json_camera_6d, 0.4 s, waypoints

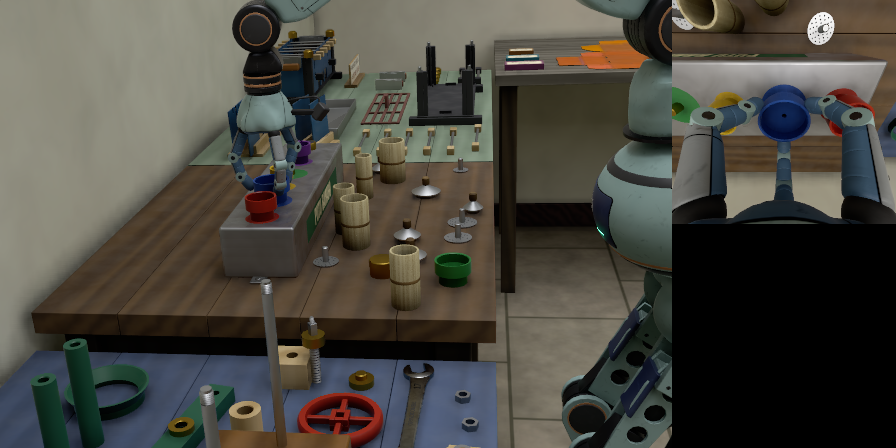R -105 -69 1433, 6 94 35, -63 31 -71, 53, tips 0 -34 146, 29 17 146, -31 17 146. Base. Camera 1352, -6 -93 -35
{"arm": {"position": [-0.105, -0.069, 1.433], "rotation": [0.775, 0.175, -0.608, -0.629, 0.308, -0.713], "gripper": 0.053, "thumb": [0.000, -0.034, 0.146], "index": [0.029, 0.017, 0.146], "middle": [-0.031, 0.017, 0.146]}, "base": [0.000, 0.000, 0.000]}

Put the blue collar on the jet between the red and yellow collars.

{"arm": {"position": [-0.105, -0.066, 1.434], "rotation": [0.775, 0.176, -0.608, -0.629, 0.308, -0.713], "gripper": 0.058, "thumb": [0.000, -0.037, 0.146], "index": [0.032, 0.019, 0.146], "middle": [-0.033, 0.019, 0.146]}, "base": [0.000, 0.000, 0.000]}
